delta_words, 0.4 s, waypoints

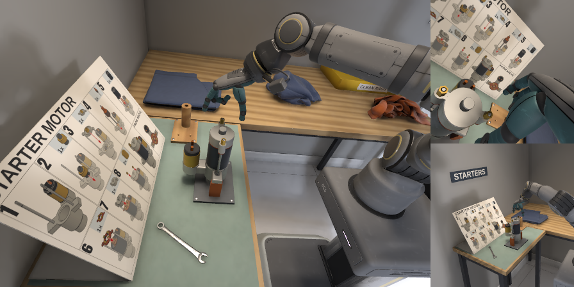R 55 302 438, 0 100 0, -97 0 26, 54, tips 13 -6 104, 13 86 105, 5 37 62. Base. Camera 516, 8 68 73, 99 -12 0

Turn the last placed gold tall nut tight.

R left 2 down 4 ccw 21 close 29t500521487i500479487m500500500 B500500500
